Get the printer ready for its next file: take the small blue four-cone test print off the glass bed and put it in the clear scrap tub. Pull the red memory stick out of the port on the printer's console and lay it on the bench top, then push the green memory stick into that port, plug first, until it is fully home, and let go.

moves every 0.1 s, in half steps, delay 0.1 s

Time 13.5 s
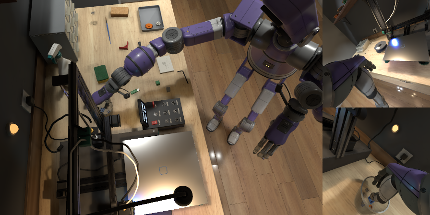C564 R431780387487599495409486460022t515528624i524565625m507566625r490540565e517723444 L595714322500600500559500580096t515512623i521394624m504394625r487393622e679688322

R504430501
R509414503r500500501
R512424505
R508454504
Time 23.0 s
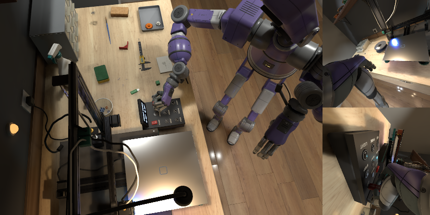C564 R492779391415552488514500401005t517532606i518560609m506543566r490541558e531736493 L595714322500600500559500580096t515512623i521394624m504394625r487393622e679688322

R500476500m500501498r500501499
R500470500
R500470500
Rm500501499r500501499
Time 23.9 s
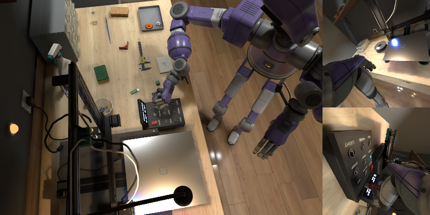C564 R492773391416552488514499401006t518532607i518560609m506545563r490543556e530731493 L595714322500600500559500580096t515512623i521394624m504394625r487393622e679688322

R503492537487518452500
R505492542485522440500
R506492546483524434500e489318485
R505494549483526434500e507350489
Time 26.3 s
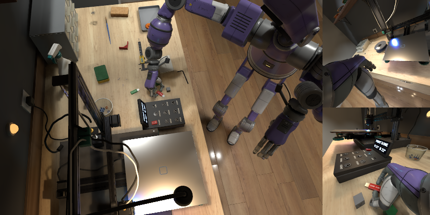C564 R502798416541586469440500420014t518526607i517566608m506544564r490542557e521697483 L595714322500600500559500580096t515512623i521394624m504394625r487393622e679688322

Rt499498499i500502500m500499507r500498506
Ri500499500m500500506r500499505
Rr500500504
Rt500501500m500500503
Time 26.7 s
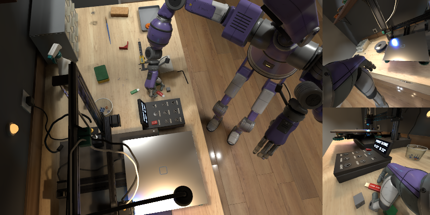C564 R502798416541586469440500420018t517523606i517569608m506543572r490540564e521697483 L595714322500600500559500580096t515512623i521394624m504394625r487393622e679688322

Ri500499500
Rt500504499i501496498m500500499r500500499
R500494500t500502500i500500499m500501500r500500501
R500468500i500501500
R496440499501494504500m500500501r500500501
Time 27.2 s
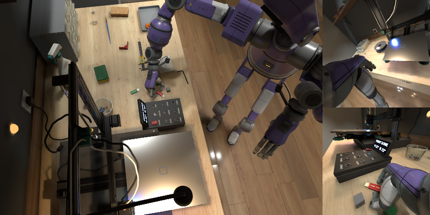C564 R502798416541586469440500420014t517525606i518567607m506543573r490540565e521697483 L595714322500600500559500580096t515512623i521394624m504394625r487393622e679688322

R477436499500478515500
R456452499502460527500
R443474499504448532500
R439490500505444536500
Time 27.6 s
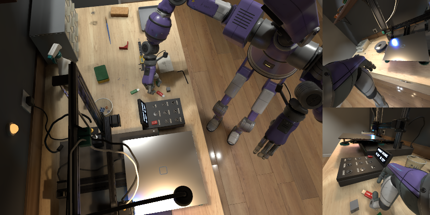C564 R497786417536590475453495412016t517525606i517569607m506544574r490540566e522687478 L595714322500600500559500580096t515512623i521394624m504394625r487393622e679688322

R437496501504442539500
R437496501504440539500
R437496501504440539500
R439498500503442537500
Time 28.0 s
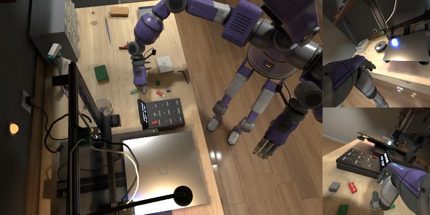C564 R483785417517598490496490401016t517525606i517569607m506544574r490540566e519689469 L595714322500600500559500580096t515512623i521394624m504394625r487393622e679688322

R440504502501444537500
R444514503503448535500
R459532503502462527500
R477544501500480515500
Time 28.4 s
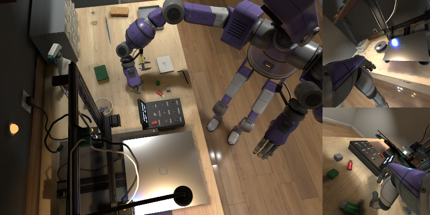C564 R470786417494600494538497408016t517525606i517569607m506544574r490540566e516697460 L595714322500600500559500580096t515512623i521394624m504394625r487393622e679688322

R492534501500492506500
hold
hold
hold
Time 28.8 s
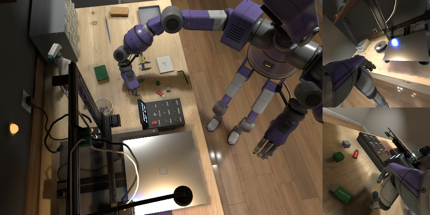C564 R466792417488599493548500412016t517525606i517569607m506544574r490540566e515703456 L595714322500600500559500580096t515512623i521394624m504394625r487393622e679688322

R507500521503500497500
R515500541504498492500
R523500560507498487500
R526500567508498485500
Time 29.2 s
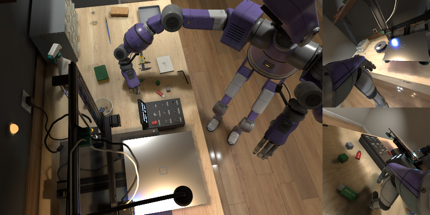C564 R468792422490599495548500412016t517525606i517569607m506544574r490540566e515702458 L595714322500600500559500580096t515512623i521394624m504394625r487393622e679688322

R523500560507498487500
R518500545505498490500
R510500526
R503500510501498497500
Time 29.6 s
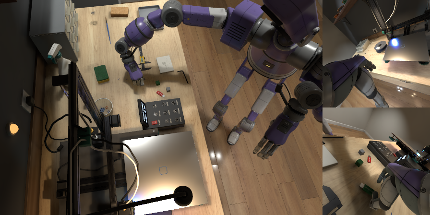C564 R473792434499600499549500413016t517525606i517569607m506544574r490540566e516702464 L595714322500600500559500580096t515512623i521394624m504394625r487393622e679688322

hold
hold
R497514499500504500500
R497526499500506500500
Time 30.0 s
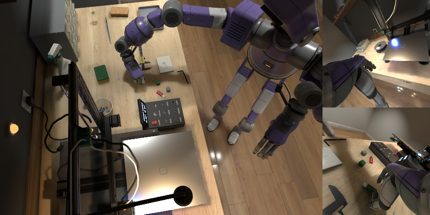C564 R473792435500600500550500413016t517525606i517569607m506544574r490540566e516702464 L595714322500600500559500580096t515512623i521394624m504394625r487393622e679688322

R498530501
R499524498500502500500
R502516499
hold
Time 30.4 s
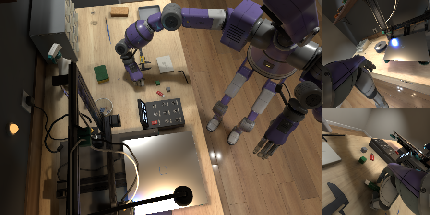C564 R473797435500600500547500412016t517525606i517569607m506544574r490540566e516706463 L595714322500600500559500580096t515512623i521394624m504394625r487393622e679688322

hold
Rt500503500i500498500
Rt500505500i500495500
R498500501
Ri501496501
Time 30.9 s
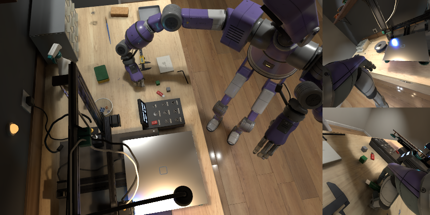C564 R473798435500600500547500412013t517528606i517567607m506544574r490540566e516707463 L595714322500600500559500580096t515512623i521394624m504394625r487393622e679688322

Ri501495500
Rt501501500
Rt500502500i500495500
Rt501499499i500499499
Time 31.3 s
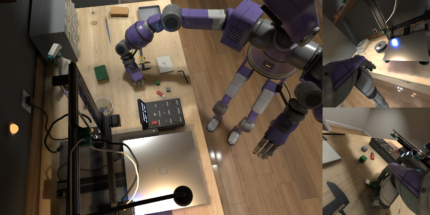C564 R473798435500600500547500412007t517530607i518562608m506543574r490540566e516707462 L595714322500600500559500580096t515512623i521394624m504394625r487393622e679688322

Rt500502498i500497498m500500499r500500498
Rt501505497i501495497m500500497r500500497
Rt500506498r500500497
Rt500506498i501493498m500500497r500500497
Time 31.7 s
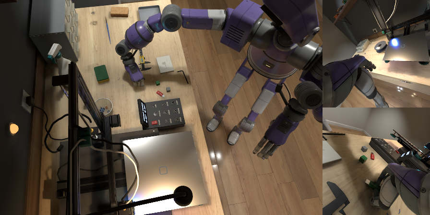C564 R473798435500600500547500412006t518531606i518561607m506543573r490540565e516707462 L595714322500600500559500580096t515512623i521394624m504394625r487393622e679688322

Rt500506498m500500497r500500497
Ri501492497m500500497r500500497
Rm500500497r500500497
R500496500500502500500
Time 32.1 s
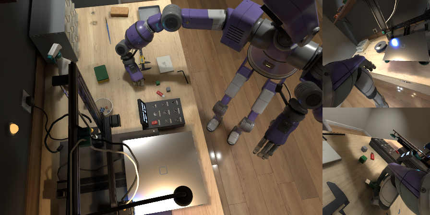C564 R473798435500600500547500412005t518532606i518560608m506544569r490540561e516707462 L595714322500600500559500580096t515512623i521394624m504394625r487393622e679688322

R501476497500504500500m500500497r500501497
R503456495500512500500
R506460486501532502500m500500497r500501498
R512480477500552500500
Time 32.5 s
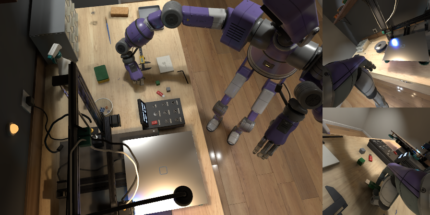C564 R473794434500600500544500410005t518532607i518560608m506544566r490541558e516702465 L595714322500600500559500580096t515512623i521394624m504394625r487393622e679688322

R516494470500562500500m500501498r500501499e515448533
R515500468500566500500e516452524
R515502468500566500500
R514506470500564500500
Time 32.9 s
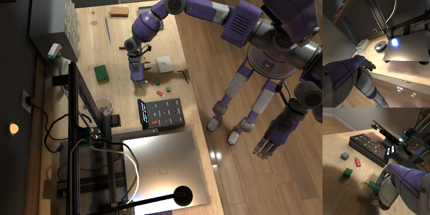C564 R476791429500600500503500400006t518532607i518560608m506544563r490542556e519691472 L595714322500600500559500580096t515512623i521394624m504394625r487393622e679688322

R512514477500552500500
R507524483500538500500
R503532491501518502500
R501532497501506502500t499505498i501494497r500501500
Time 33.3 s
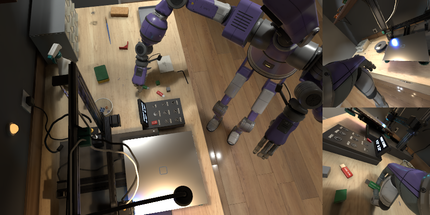C564 R479794424501600500466500406006t518532607i518560608m506545563r490542556e520689476 L595714322500600500559500580096t515512623i521394624m504394625r487393622e679688322

R498518501t500502499i501498499r500501500
R498506501t500499500i500501500r500499500
Rr500499500
Rt500497500i499502500
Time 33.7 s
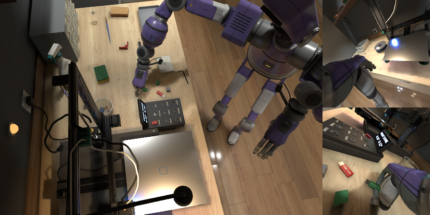C564 R479798424500600500463500407006t517532607i518561608m506545563r490543556e520692476 L595714322500600500559500580096t515512623i521394624m504394625r487393622e679688322

Rt500497500i499503500
Rt500494500i499507500m500500502r500500501
Ri499509500m500499506r500499505
Ri499508500m500498507r500498506
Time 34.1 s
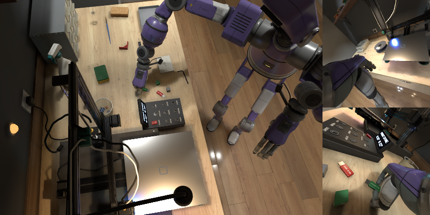C564 R479798424500600500463500407012t518528607i518564608m506545563r490542556e520692477 L595714322500600500559500580096t515512623i521394624m504394625r487393622e679688322

Rt499500500m500499507r500498506
Ri500503500m500500505r500499505
Ri500501500
Rm500501502
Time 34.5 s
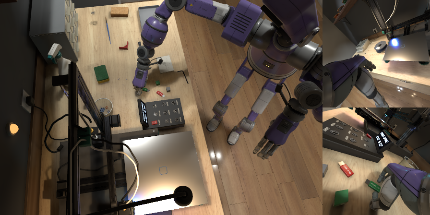C564 R479798424500600500463500407017t517525607i517572608m506543572r490540563e520692477 L595714322500600500559500580096t515512623i521394624m504394625r487393622e679688322

Ri500499500r500501501
Rm500500501
R500500500499500496500i500498500r500500501
R498496501492500482500i500498500
R498492501485500465500i500498500
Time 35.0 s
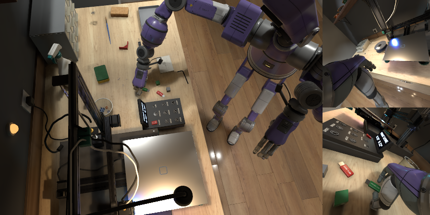C564 R479798424502600499463500407017t517525607i517571607m506544574r490540566e520692476 L595714322500600500559500580096t515512623i521394624m504394625r487393622e679688322

R498490501482500455500
R498492501481500454500
R498496501481500454500
R501500502482500457500
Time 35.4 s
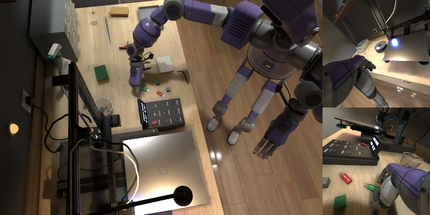C564 R479796423533594487463500407016t517525607i517569607m506543574r490540566e517697468 L595714322500600500559500580096t515512623i521394624m504394625r487393622e679688322

R502500499489500472500
R502500499
R502500499499500498500
hold
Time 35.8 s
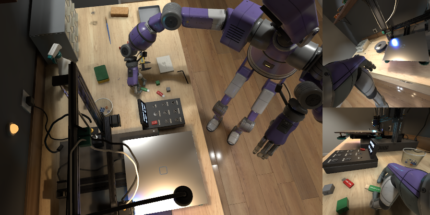C564 R480796423548586481463500407016t517525607i517569607m506543574r490540566e516706464 L595714322500600500559500580096t515512623i521394624m504394625r487393622e679688322

hold
R502508499500502500500
R504516499t500502500i500497500
R504514501500502500500t501504499i501495500
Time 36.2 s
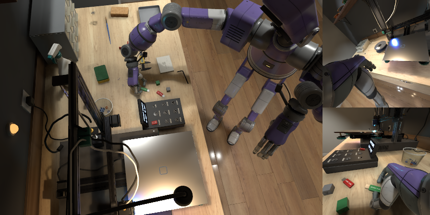C564 R481797423548586481463500407016t517525607i517569607m506543574r490540566e516706464 L595714322500600500559500580096t515512623i521394624m504394625r487393622e679688322

R500506500
Rt501503500i501495500
Ri500495500
Rt500502500
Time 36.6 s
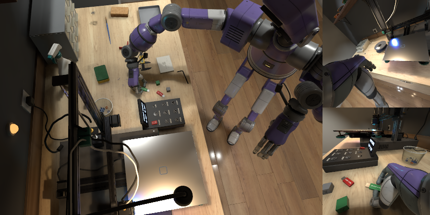C564 R481798423548586481462500407009t518529606i518563608m506543574r490540566e516707464 L595714322500600500559500580096t515512623i521394624m504394625r487393622e679688322

Rt499502500i500495500
Rt499500500i500499500
Rt500501499i500498499m500500499r500500499
Rt501504498i501496497m500500497r500500497
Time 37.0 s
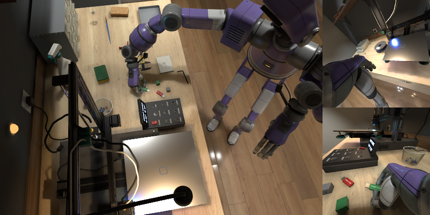C564 R481798423548586481462500407007t517530606i518560608m506543574r490540566e516707464 L595714322500600500559500580096t515512623i521394624m504394625r487393622e679688322

Rt501506497i501494496
Rt500503499i500496498m500500497r500500497
Ri501496499m500500497r500500497
Rm500500497r500500497
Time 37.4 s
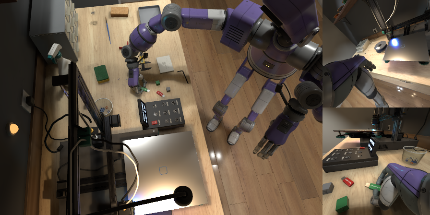C564 R481798423548586481462500407005t518531606i518561607m506543571r490540563e516707464 L595714322500600500559500580096t515512623i521394624m504394625r487393622e679688322

Rm500500497r500500497
R500496500m500500497r500501498
R502468499501500502500
R503438495500498506500
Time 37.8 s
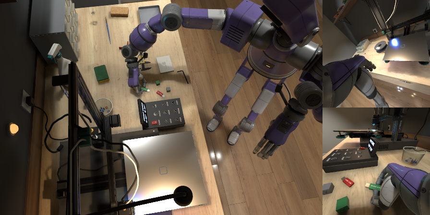C564 R481797423548586481462500407005t518532606i518561608m507544567r490541559e516707464 L595714322500600500559500580096t515512623i521394624m504394625r487393622e679688322

R510424484500494519500m500501499r500501499e515412527
R517428476500490532500i501494498e522406531
R523430467499486544500t500503498i501494497m500501498r500501498e530406537
R528428462500484552500t500504498i501493496
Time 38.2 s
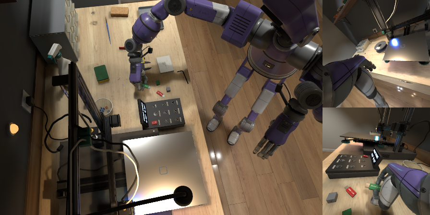C564 R483783419533593482467494406005t518532606i519561608m507544565r490542558e518691470 L595714322500600500559500580096t515512623i521394624m504394625r487393622e679688322

R530436455500482559500m500500498r500501498
R529448447500482561500t500505498i501492496
R526470442499482557500t500504498i501493497
R524490436499482555500t500502499i501495498
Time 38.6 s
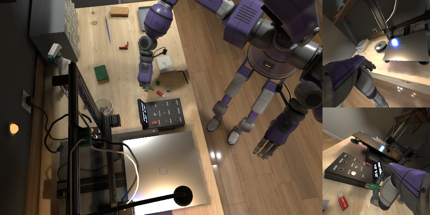C564 R488771409494598484484483403006t518532607i518560608m507545563r490543556e526677480 L595714322500600500559500580096t515512623i521394624m504394625r487393622e679688322

R521508433500484552500
R518518431500484552500m500500501r500500501
R511526442499486544500m500500502
R498534461499492530500i500495497m500500501
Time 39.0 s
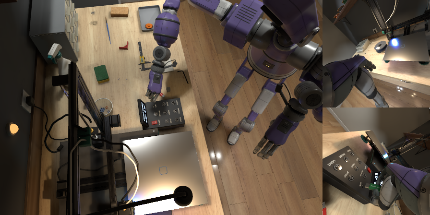C564 R491773395460590480504480402006t518532607i519561608m507544564r490543557e525689487 L595714322500600500559500580096t515512623i521394624m504394625r487393622e679688322

R491530480499496517500t500503498i501494497
R493518492t500504498i501493496m500500499r500500499
R497504497498500501500t500503498i501494497m500500498
Rt500501499i501496498m500500499
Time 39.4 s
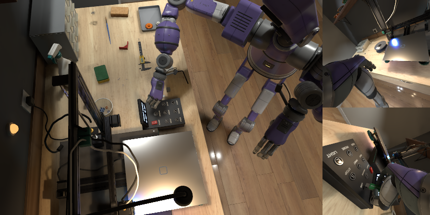C564 R490777391451585479509481402006t518532607i518560608m507544564r490543557e522700487 L595714322500600500559500580096t515512623i521394624m504394625r487393622e679688322

Ri501496498m500500501r500500501
R501504502500500500500r500499502
R498510501503500501500m500500502
R498512501
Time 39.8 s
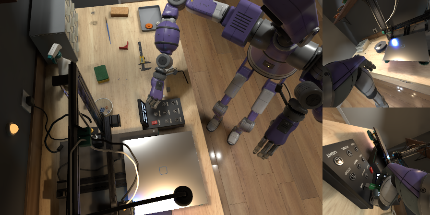C564 R490778391451585479508481402006t518532607i519560608m507544565r490542558e522701487 L595714322500600500559500580096t515512623i521394624m504394625r487393622e679688322

R496510501503498501500
R496506501
R496504499500500500500
R496502501
